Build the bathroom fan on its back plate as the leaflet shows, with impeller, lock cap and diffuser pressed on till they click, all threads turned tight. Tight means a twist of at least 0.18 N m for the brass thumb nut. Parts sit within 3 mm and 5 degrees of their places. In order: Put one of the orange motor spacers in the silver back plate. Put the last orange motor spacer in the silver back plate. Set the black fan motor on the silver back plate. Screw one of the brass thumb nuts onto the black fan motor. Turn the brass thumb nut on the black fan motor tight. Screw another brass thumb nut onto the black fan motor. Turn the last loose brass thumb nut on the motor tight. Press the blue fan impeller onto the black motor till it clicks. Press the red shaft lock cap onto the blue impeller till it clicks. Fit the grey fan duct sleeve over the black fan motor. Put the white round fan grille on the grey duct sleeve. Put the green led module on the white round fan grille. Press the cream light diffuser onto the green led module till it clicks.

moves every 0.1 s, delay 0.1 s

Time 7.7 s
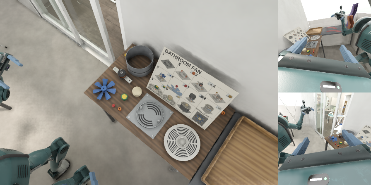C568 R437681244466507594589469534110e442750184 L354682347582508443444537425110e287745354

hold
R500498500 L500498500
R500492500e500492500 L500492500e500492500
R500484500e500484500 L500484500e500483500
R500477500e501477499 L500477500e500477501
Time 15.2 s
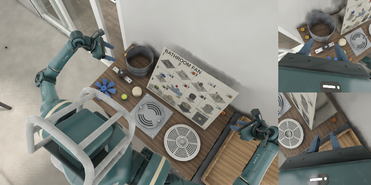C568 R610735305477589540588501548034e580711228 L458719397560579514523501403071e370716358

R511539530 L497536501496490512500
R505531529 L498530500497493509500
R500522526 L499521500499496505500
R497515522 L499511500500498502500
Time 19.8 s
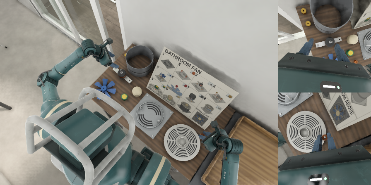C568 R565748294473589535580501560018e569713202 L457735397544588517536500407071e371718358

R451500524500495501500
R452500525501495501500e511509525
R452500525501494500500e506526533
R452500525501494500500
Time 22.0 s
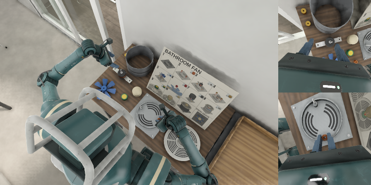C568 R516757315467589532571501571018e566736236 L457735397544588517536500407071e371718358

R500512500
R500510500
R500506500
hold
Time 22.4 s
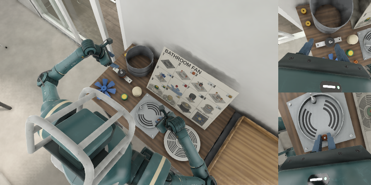C568 R516761315467589532571501570018e565737234 L457735397544588517536500407071e371718358

hold
R500500500500499500514
hold
R500500500500500500500
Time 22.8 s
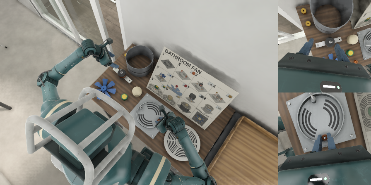C568 R516761315467589532570501571027e565737234 L457735397544588517536500407071e371718358

R500500500
R500499500
R500493500
R500488500
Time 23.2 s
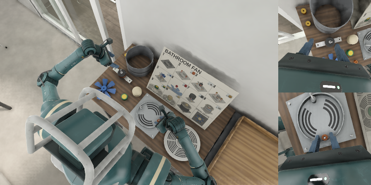C568 R516760315467589532571501571032e565736234 L457735397544588517536500407071e371718358

R500486500
R500487500
R500492500
hold
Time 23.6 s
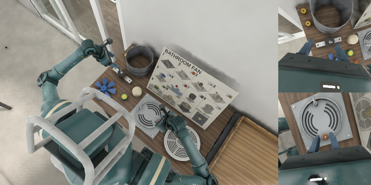C568 R516755315467589532571501571032e566735236 L457735397544588517536500407071e371718358

hold
hold
R500498500 L500498500
R500492500e498495500 L500492500e502494500
R500484500e497486500 L500484500e502486500
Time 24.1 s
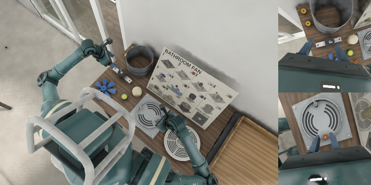C568 R516754315467589532571501571032e566735237 L457733397544588517536500407071e371717358

R500478500e499479501 L500477500e502479500
R500473500e501477503 L500473499e502477502
R500476500e501478502 L500476500e501478501
R500479500e500479501 L500479500e501479501
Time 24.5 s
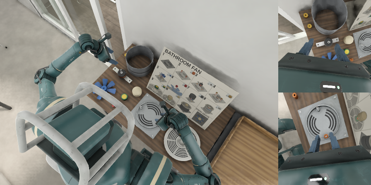C568 R516743315467589532571501571032e566725237 L457723397544588518536500407071e372708359

R500481500e500480500 L500481500e500480500
R500481500e500480500 L500481500e500480500
R500481500e500480500 L500481500e500480500
R500481500e499480500 L500481500e500480500
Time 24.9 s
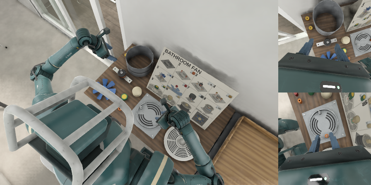C568 R516734315467589532571501571032e566716237 L457714397544588517536500407071e372699359

R500485500e498481498 L500485500e499481499
R500492500e498487497 L500492500e499488498
hold
hold
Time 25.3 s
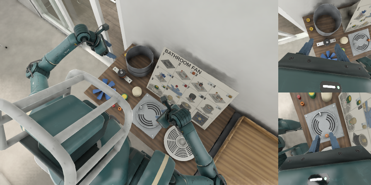C568 R516730315467589532571501571032e566711236 L457710397544588517536500407071e372694358

hold
hold
hold
B499503495
B498509485
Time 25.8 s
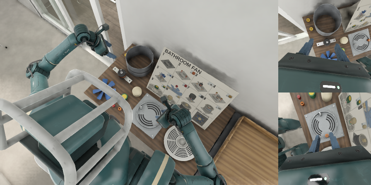C568 R516730315467589532571501571032e565711236 L457710397544588517536500407071e372694358

B497517471
B495524460
B494529452
B494532448
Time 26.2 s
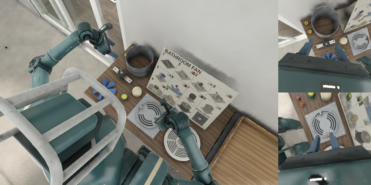C568 R514730311470589535577501564032e553711227 L462710399546588513527500404071e374694370

B495532448
B495528453
B496523461
B497516472
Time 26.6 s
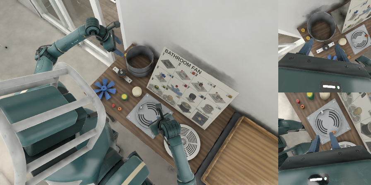C568 R508730307476589539586501552032e536711218 L471710401547588506512500401071e379694385

B498508485
hold
hold
hold
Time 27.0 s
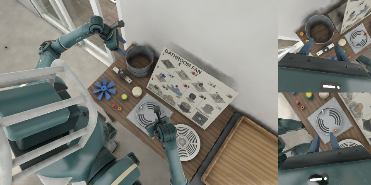C568 R507730305477589540588501548032e533711216 L473710401547588504508500400071e380694387

hold
hold
hold
R494503504 L496506496
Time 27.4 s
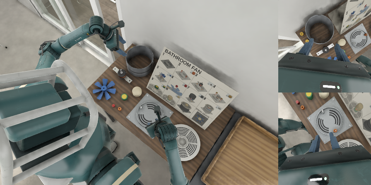C568 R507730305477589540588501548032e533711216 L473710401547588504508500400071e380694387

R486507510500500500507 L491513490500499500500
R476511517 L484522484500498501500
R467514523 L481529479500497501500
R462517526 L483538482500497501500
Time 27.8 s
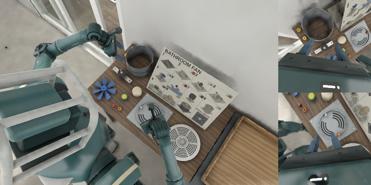C568 R497735311477589539588501548039e529717225 L468719394546588506511501401071e371695383

R460519528501500500500 L487544487500497501500
R459519528 L493547493499497501500
R459518528 L497545498499497501500
R459518528501501501500e472517530 L500535500500498501500
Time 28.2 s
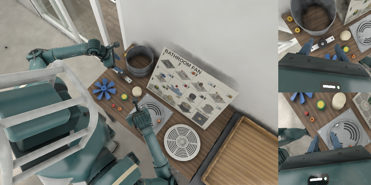C568 R479743323477589540588501548039e519726239 L464738390545589507515500401071e365698378

R460519528e471515528 L500523500
R461518527e473511527 L500511500
R465517524e476507524
R478517515 L500500501
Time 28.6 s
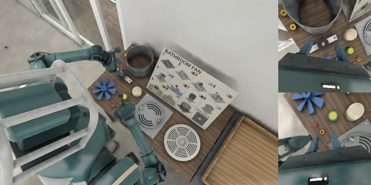C568 R461751334476588541588502547039e507731250 L464745390544589507516500401071e365701377

R492516505
R499510500
hold
hold
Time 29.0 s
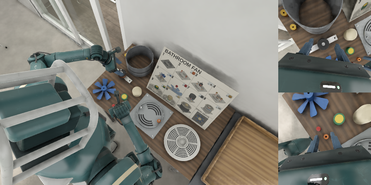C568 R459755335476588541588502547039e505731250 L464745390544589508516500401071e365701377

hold
hold
R501506500
R501512500501500500500
R501515500
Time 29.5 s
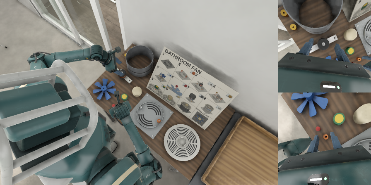C568 R459758335476588541588502547039e505732249 L464745390544589508516500401071e365701377

R500516500
R500514500
R500511500
hold
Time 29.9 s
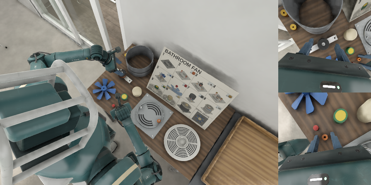C568 R459763335476588542588502547039e505732247 L464745390544589508516500401071e365701377

R500502500
hold
R500500500500500500461
hold
hold
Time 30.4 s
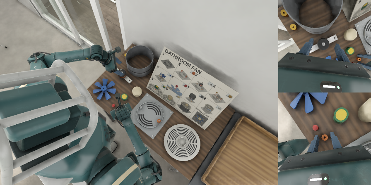C568 R459764335476588542588502547029e505732247 L464745390544589508516500401071e365701377

hold
hold
hold
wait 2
R500493500
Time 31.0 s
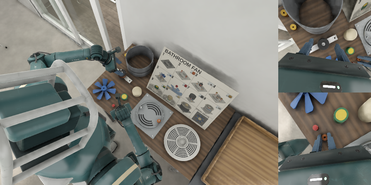C568 R459764335476588542588502547019e505732247 L464745390544589508516500401071e365701377

R503485499500501500500
R515481499500505500500
R528480500500509500500
R540482500500512500500
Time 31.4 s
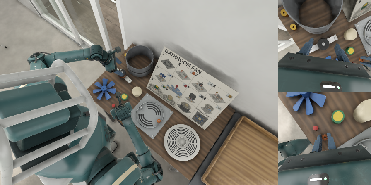C568 R464758335478588543591502542019e508731247 L464745390545589508516500401071e365701377

R546485499500513500500e512496492
R548486499500513500500e512495492
R545488499500513500500e512494494
R535496500500510500500e508496495 L500500500
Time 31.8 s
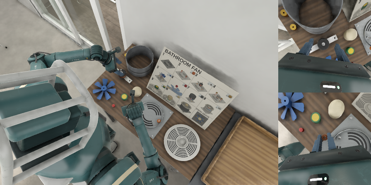C568 R484751336487588546597502524019e513729244 L464745390545589508516500401071e365701377

R522504500499506500500
R510508500500503500500
R503507500
R500505500
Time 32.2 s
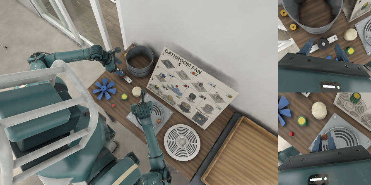C568 R492752336490588547599503516019e514728242 L464745390544589508516500401071e365701377

R500502500
hold
hold
R500502500500500499500
R500504500
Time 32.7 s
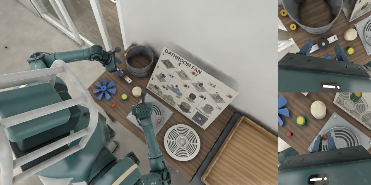C568 R492753336490588547599502516019e514729242 L464745390544589508516500401071e365701377

R500506500
R500508500499500500500
R500510500
R500512500
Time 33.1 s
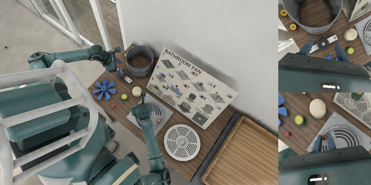C568 R492756336491588546599502516019e514729241 L464745390544589508516500401071e365701377

R500512500
R500511499
R500507500
R500502500
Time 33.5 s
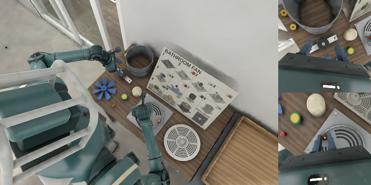C568 R492761336491588546599502516019e513729240 L464745390544589508516500401071e365701377

hold
hold
R500500500500500500513
hold
hold
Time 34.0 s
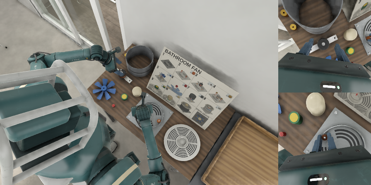C568 R492761336491588546599502516027e513729240 L464745390544589508516500401071e365701377

hold
R500496500 L500504500500499500500
R500488500 L500510500
R504483494 L500517500
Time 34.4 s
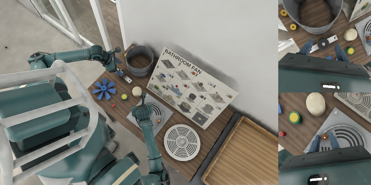C568 R492760336491588546599502516032e513729240 L464746390544589508517500401071e365701376

R512481482 L500523500
R520485470500501500505 L500525499
R526491463 L500523499
R528495459500501500500 L500519500
